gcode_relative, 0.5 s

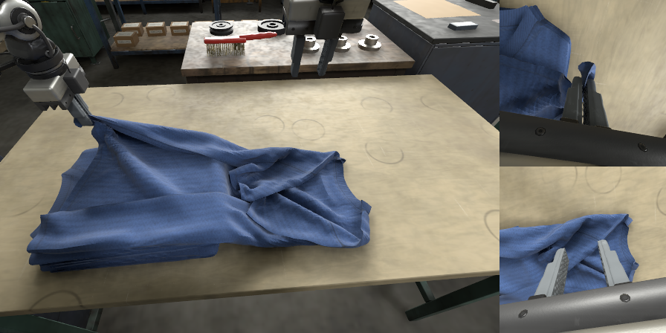R 536 -107 1052, 17 1 -99, 8 -100 1, 39. L 548 367 929, 12 1 -99, 99 8 12, 4. Base. Head 0 49. Camera 118 0 1255, 66 0 -75, 0 -100 0

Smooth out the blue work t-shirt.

T2 G91 G1 X-35.6 Y-0.8 Z-13.6 A-0.1 B6.5 C0.0 S2.4
